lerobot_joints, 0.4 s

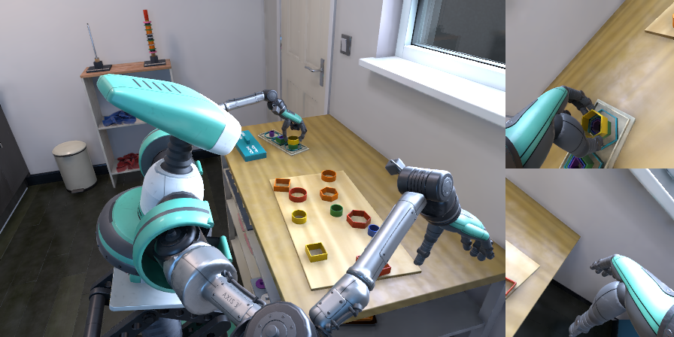R joints 122 71 -81 98 -99 80 -152, 591 -349 194, 0 0 -100, 100 -1 0, 96, tips 15 -12 123, 21 106 124, 4 106 125, -13 107 122, -28 104 102. L joints 109 75 -88 66 102 -60 -25, 608 545 54, -1 3 -100, -98 21 1, 45, tips 15 -16 124, 24 -77 125, 6 -76 125, -10 -41 64, -21 -39 58. Torso joints 131. Base. Camera 115 -746 696, 20 84 -50, 97 -25 -5
{"right_j1.pos": 121.8, "right_j2.pos": 70.6, "right_j3.pos": -81.3, "right_j4.pos": 97.9, "right_j5.pos": -98.8, "right_j6.pos": 79.5, "right_j7.pos": -152.0, "right_grip.pos": 100, "right_thumb_x.pos": 14.9, "right_thumb_y.pos": -12.0, "right_thumb_z.pos": 123.1, "right_index_x.pos": 21.1, "right_index_y.pos": 105.6, "right_index_z.pos": 124.2, "right_middle_x.pos": 3.9, "right_middle_y.pos": 106.3, "right_middle_z.pos": 125.3, "right_ring_x.pos": -12.5, "right_ring_y.pos": 106.7, "right_ring_z.pos": 121.6, "right_little_x.pos": -28.1, "right_little_y.pos": 104.4, "right_little_z.pos": 102.2, "left_j1.pos": 108.7, "left_j2.pos": 75.4, "left_j3.pos": -88.1, "left_j4.pos": 66.5, "left_j5.pos": 101.9, "left_j6.pos": -60.0, "left_j7.pos": -24.7, "left_grip.pos": 47, "left_thumb_x.pos": 15.1, "left_thumb_y.pos": -16.3, "left_thumb_z.pos": 124.0, "left_index_x.pos": 23.9, "left_index_y.pos": -76.5, "left_index_z.pos": 124.9, "left_middle_x.pos": 6.3, "left_middle_y.pos": -76.1, "left_middle_z.pos": 125.2, "left_ring_x.pos": -9.8, "left_ring_y.pos": -40.7, "left_ring_z.pos": 64.2, "left_little_x.pos": -20.9, "left_little_y.pos": -39.1, "left_little_z.pos": 57.8, "t1.pos": 130.5, "forward.pos": 0.0, "left.pos": 0.0, "turn_left.pos": 0.0}

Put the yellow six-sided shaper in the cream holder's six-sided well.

{"right_j1.pos": 121.8, "right_j2.pos": 70.6, "right_j3.pos": -81.3, "right_j4.pos": 97.9, "right_j5.pos": -98.8, "right_j6.pos": 79.5, "right_j7.pos": -152.0, "right_grip.pos": 100, "right_thumb_x.pos": 14.9, "right_thumb_y.pos": -12.0, "right_thumb_z.pos": 123.1, "right_index_x.pos": 21.1, "right_index_y.pos": 105.6, "right_index_z.pos": 124.3, "right_middle_x.pos": 3.9, "right_middle_y.pos": 106.3, "right_middle_z.pos": 125.3, "right_ring_x.pos": -12.6, "right_ring_y.pos": 106.7, "right_ring_z.pos": 121.6, "right_little_x.pos": -28.2, "right_little_y.pos": 104.3, "right_little_z.pos": 102.2, "left_j1.pos": 107.0, "left_j2.pos": 75.5, "left_j3.pos": -88.3, "left_j4.pos": 66.4, "left_j5.pos": 102.6, "left_j6.pos": -58.3, "left_j7.pos": -25.4, "left_grip.pos": 44, "left_thumb_x.pos": 15.1, "left_thumb_y.pos": -17.9, "left_thumb_z.pos": 124.7, "left_index_x.pos": 23.8, "left_index_y.pos": -75.7, "left_index_z.pos": 124.8, "left_middle_x.pos": 6.3, "left_middle_y.pos": -74.8, "left_middle_z.pos": 124.9, "left_ring_x.pos": -9.9, "left_ring_y.pos": -40.4, "left_ring_z.pos": 64.5, "left_little_x.pos": -20.5, "left_little_y.pos": -39.1, "left_little_z.pos": 57.6, "t1.pos": 130.5, "forward.pos": 0.0, "left.pos": 0.0, "turn_left.pos": 0.0}
